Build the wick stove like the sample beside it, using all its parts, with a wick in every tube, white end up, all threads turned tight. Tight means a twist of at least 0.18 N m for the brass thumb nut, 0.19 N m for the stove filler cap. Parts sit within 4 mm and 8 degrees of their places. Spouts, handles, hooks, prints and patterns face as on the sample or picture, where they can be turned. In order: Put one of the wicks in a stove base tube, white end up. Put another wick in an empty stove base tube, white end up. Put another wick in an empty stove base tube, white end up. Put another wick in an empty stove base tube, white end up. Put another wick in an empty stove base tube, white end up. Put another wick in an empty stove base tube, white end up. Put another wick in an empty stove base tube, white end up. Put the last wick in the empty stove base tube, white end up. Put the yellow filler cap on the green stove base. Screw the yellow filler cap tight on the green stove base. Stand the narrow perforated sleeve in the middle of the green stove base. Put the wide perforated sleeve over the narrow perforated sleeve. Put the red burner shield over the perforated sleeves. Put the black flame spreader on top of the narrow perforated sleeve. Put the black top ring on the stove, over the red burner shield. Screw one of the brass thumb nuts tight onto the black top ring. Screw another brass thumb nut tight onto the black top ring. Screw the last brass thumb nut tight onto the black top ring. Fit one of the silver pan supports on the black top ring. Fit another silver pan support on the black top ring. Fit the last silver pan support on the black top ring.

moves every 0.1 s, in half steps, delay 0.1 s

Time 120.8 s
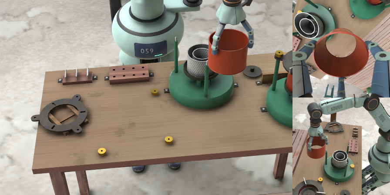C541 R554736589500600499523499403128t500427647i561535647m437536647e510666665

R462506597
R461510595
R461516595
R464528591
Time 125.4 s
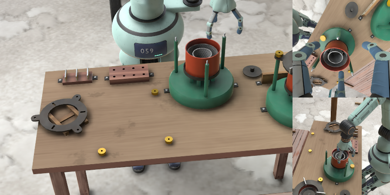C541 R558756637499600500523500403114t500434646i556533647m444532646e501653689

R589540537t500507500i490494500m511494500
R583550533t500508500i490494500m511494500
R576564529t500508500i490494500m511494500
R564576525t500508500i490494500m510494500
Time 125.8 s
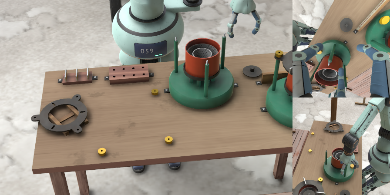C541 R577764645499600500523500403090t500442646i544526647m457525646e514657685

R553586523t500509500i490494500m510494500
R542594517t500510500i489494500m510494500
R530598510t500512500i489494500m510494500
R520600507t500512500i489494500m510494500
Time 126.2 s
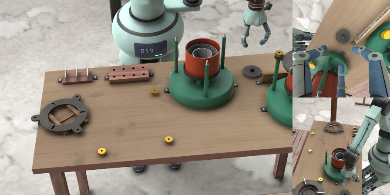C541 R589783650499600500523500403063t500453646i532519647m470518647e529666680

R514598505t500512500i494496500m504498500
R508584503t500512500i495497500m504497500
R503562502t500512500i496498500m503498500
R500534500t500501500i495497499m505497499
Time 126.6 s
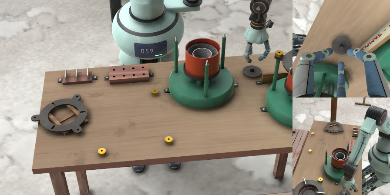C541 R593804651499600500523500403039t500469647i523513647m478513647e540676675

R500512500t500504498i490494496m510494496
R500500500t500502499i497498499m502499499
Rt500508498i494497497m505497497
Rt500511497i491495495m509495496
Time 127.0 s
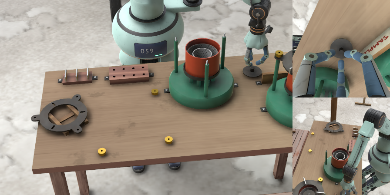C541 R593808651500600500523500403023t500475645i515508645m485508644e542679674

Rt500498501i503502501m498501501
R500508500m495503503
R498524499i509505504m492505504
R500536497i507504502m493504502
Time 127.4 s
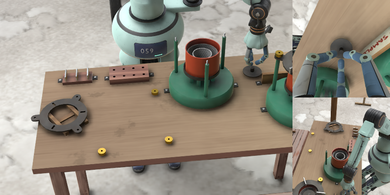C541 R593809651500600500523500403021t500477645i514508644m486508644e542679674

R501540498i505503501m495503501
R500530500
R500514500
hold
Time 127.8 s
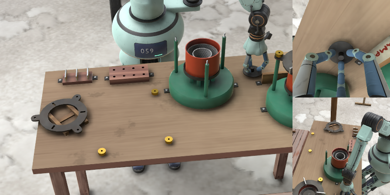C541 R593816651500600500523500403033t500475646i521512646m479512647e545684672

hold
hold
Rt500504500i496498500m504498500
hold
Rt500504500i496498500m504498500
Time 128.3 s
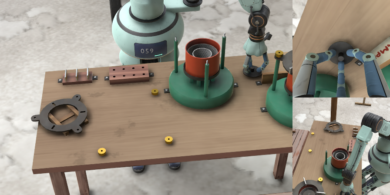C541 R593817651500600500523500403030t500477646i520512646m480511647e545684672

Rt500504500i496497500m505497500
Rt500504500i496497500
Rt500504500i496497500m505497500
Rt500504501i496498500m505497500
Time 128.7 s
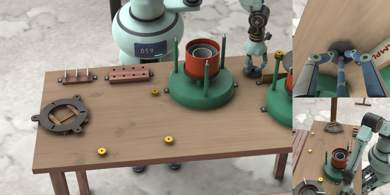C541 R593817651500600500523500403019t500482646i515509647m485508647e545684672

Rt500504501i496498500m505497500
Rt500502500i496498500m501500500
Rt500503498i497498498m504498497
Rt500508496i491495495m510494494
Rt500510495i488493493m513492492
R500486500
